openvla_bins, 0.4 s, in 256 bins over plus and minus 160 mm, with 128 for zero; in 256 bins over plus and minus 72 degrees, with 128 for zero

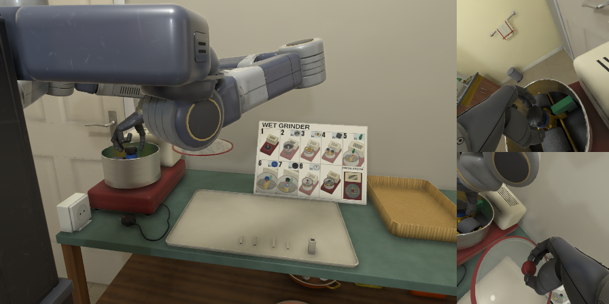R -87 -64 1005, -1 95 32, -8 -32 94, 24, tips 14 27 124, 23 66 125, 6 66 124, -10 43 56, -22 42 51. L -351 -16 1071, -1 95 33, 100 -2 9, 54, tips 15 -12 124, 24 -81 125, 6 -81 125, -10 -40 66, -21 -39 59. Base. Camera 542, 1 -95 -32

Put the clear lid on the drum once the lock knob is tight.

128 128 128 128 128 128 24 128 128 128 128 128 128 128 128 128 128 128 128 128 128 128 128 128 128 128 108 121 142 128 128 128 128 128 128 128 128 128 128 128 128 128 128 128 128 128 128
